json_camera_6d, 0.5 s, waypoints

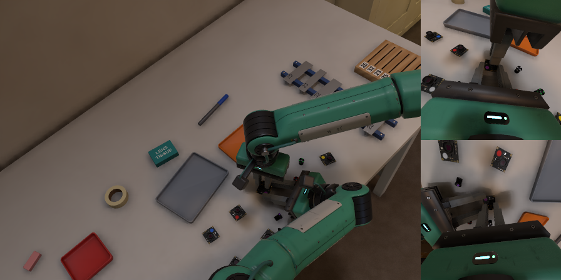R 130 102 922, 13 56 82, -91 -27 32, 13. L 151 125 929, -71 -5 70, 48 -76 43, 31. Camera 870, -13 -55 -82
{"right": {"position": [0.130, 0.102, 0.922], "rotation": [-0.402, 0.784, -0.473, -0.907, -0.269, 0.323], "gripper": 0.013}, "left": {"position": [0.151, 0.125, 0.929], "rotation": [-0.518, -0.644, -0.563, 0.480, -0.764, 0.432], "gripper": 0.031}}

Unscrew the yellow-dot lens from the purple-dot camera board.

{"right": {"position": [0.129, 0.102, 0.921], "rotation": [-0.792, 0.553, -0.259, -0.597, -0.612, 0.518], "gripper": 0.022}, "left": {"position": [0.151, 0.124, 0.929], "rotation": [-0.513, -0.648, -0.563, 0.483, -0.760, 0.435], "gripper": 0.021}}
